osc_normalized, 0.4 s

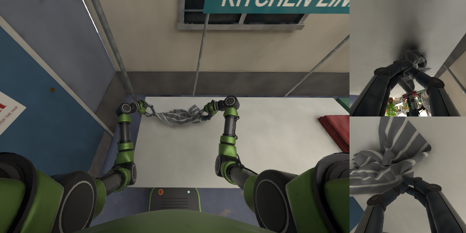R 587 -204 889, 7 27 -96, -28 -92 -28, 0, tips 0 -9 144, 12 2 146, -12 1 145. L 626 158 891, 15 -56 -81, 93 -21 31, 0, tips 0 5 145, 12 -2 146, -12 -4 148. Base. Head 0 55. Camera 106 0 1593, 57 0 -82, 0 -100 0

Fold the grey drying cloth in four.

[0.047, -0.022, 0.132, 0.201, -0.068, 0.015, 1.00, 0.000, 0.000, 0.000, 0.000, 0.000, 0.000, 0.000, 0.000, 0.000, -0.045, 0.022, 0.128, -0.012, -0.168, 0.037, 1.00, 0.000, 0.000, 0.000, 0.000, 0.000, 0.000, 0.000, 0.000, 0.000, 0.000, 0.000, 0.000, 0.000, 0.000]
